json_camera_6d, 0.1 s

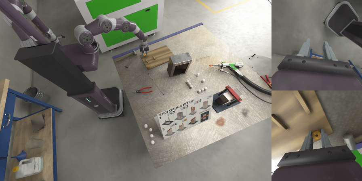R 102 -411 1292, 13 44 89, -99 9 10, 29. L -761 -419 1211, 13 44 89, 52 74 -44, 44. Base. Camera 1014, -13 -44 -89
{"right": {"position": [0.102, -0.411, 1.292], "rotation": [0.035, 0.893, -0.448, -0.991, 0.088, 0.099], "gripper": 0.029}, "left": {"position": [-0.761, -0.419, 1.211], "rotation": [0.846, -0.516, 0.131, 0.516, 0.735, -0.439], "gripper": 0.044}, "base": [0.000, 0.000, 0.000]}

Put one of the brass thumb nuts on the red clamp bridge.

{"right": {"position": [0.103, -0.411, 1.292], "rotation": [0.035, 0.894, -0.447, -0.991, 0.089, 0.101], "gripper": 0.000}, "left": {"position": [-0.761, -0.419, 1.211], "rotation": [0.846, -0.516, 0.131, 0.516, 0.735, -0.439], "gripper": 0.044}, "base": [0.000, 0.000, 0.000]}
